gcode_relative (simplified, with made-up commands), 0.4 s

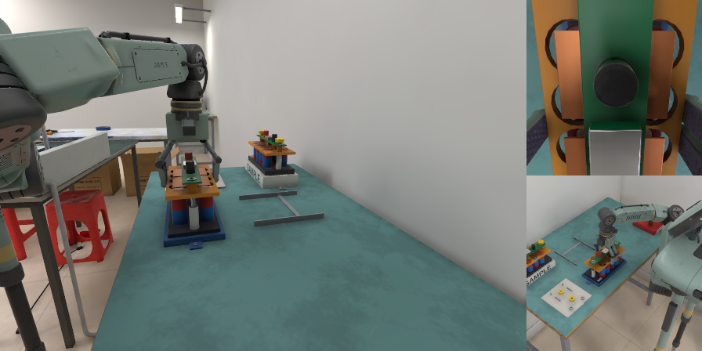R 564 -3 96, 0 0 -100, -100 0 0, 99. Camera 550 -599 284, 29 91 -29, 96 -29 2

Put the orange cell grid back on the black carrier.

G91 G1 X-0.6 Y-0.2 Z-8.5 A0.0 B0.0 C0.0 S93.4
